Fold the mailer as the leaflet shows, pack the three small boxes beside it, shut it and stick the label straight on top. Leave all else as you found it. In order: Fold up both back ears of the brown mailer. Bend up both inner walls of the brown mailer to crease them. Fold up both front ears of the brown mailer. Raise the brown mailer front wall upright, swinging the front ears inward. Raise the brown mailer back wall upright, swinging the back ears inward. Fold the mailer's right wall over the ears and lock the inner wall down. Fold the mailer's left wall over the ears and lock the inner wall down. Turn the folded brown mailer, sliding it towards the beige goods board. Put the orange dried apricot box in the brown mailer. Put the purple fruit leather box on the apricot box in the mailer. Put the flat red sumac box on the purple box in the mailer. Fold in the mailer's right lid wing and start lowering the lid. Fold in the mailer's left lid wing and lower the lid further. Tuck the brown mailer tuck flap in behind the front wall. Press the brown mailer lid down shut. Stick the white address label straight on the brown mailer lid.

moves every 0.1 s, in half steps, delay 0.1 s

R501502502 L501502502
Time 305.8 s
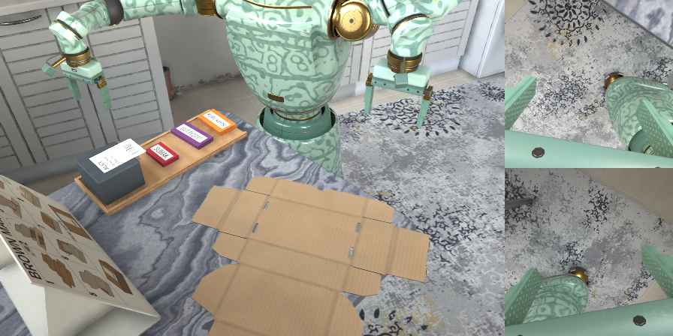C541 R376669522500600499415501553110e383630593 L573652461500600500414500551110e623583511

R501494502 L501496502e494482508
R501480502498500501500e503466503 L501482504e487456512
R501460502e508444506 L501464504498500501500e484434515
R501446504e511434503 L503450503e484426517
R503448503e513438500 L503450503e487432512
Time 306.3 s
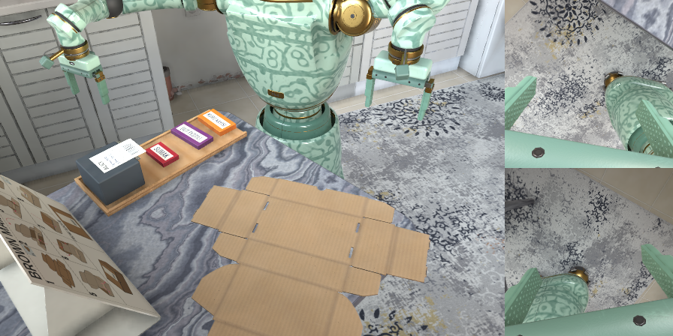C541 R376663522500600498415501553110e383625593 L573647461500600499414500551110e621576512

R502456499e512444498 L500454500e492440507
R500460500e512448498 L500458500e493446504
R500464500e512450498 L500462500e494450502
R500466500e512452498 L500466500e496452499
R500476500e514456498 L499474498e496454495
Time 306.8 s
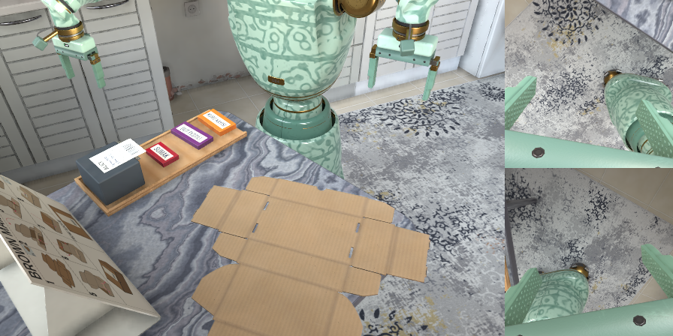C541 R377651522500600499415501553110e387611593 L573634461500600499414500551110e619560514

R500492500502500499500e509470495 L499488498502500499500e494468494
hold
hold
hold
R501498502 L501500502
